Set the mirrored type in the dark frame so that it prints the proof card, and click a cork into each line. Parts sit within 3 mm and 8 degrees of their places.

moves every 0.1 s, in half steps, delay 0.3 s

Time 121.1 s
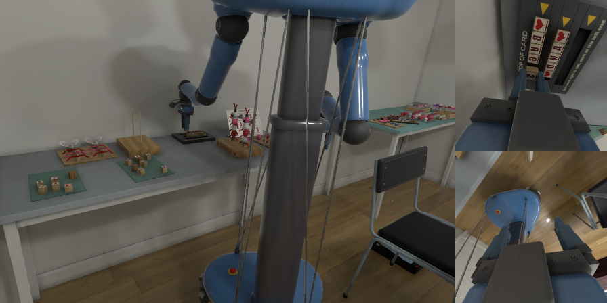C520 R608609577500600500600500509094e616565499 L445617658500600500554500416023e479555585

hold
L500508500
L500516500
L500520500
L500522500
L502522500
L504520501
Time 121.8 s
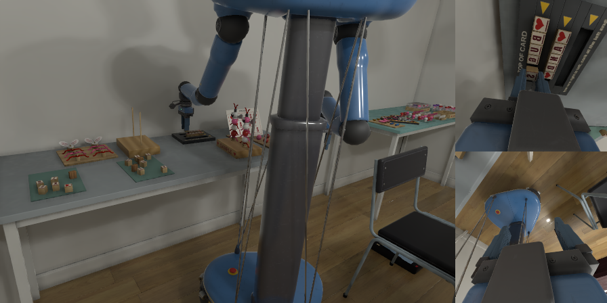C520 R608609577500600500600500509094e616565499 L445619658500600500554500416023e479555585

L504512503
L504506503
L504502503
hold
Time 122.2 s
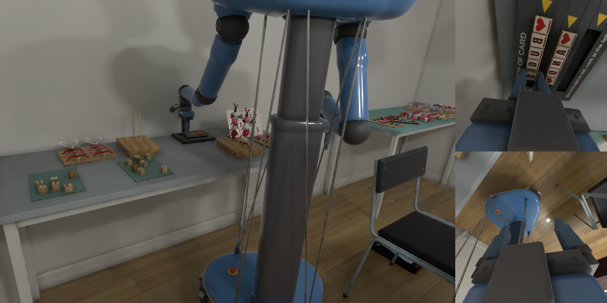C520 R608609577500600500600500509094e616565499 L446624658500600500554500416023e479554586

hold
L500502500500500500510
L500502500500500500509
hold
hold
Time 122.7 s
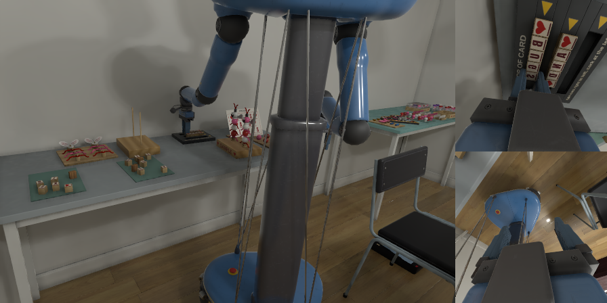C520 R608609577500600500600500509094e616565499 L446624658500600500554500416023e479554586

hold
L500500500
L500496500
L500486498
L499472496
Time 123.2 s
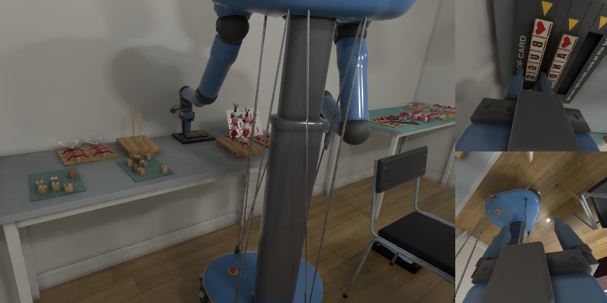C520 R608609577500600500600500509094e616565499 L446624658500600500554500416032e479554586

L494456485500496500500
L489446466500492498500
L480444434500486498500
L470450404498480500500
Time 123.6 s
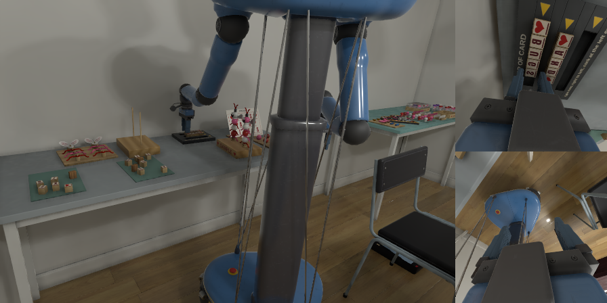C520 R608609577500600500600500509094e616565499 L446618657500600500555500417032e480556584

L466462383500474502500
L463472373502472502500
L460480370506470503500
L455486372507470505500
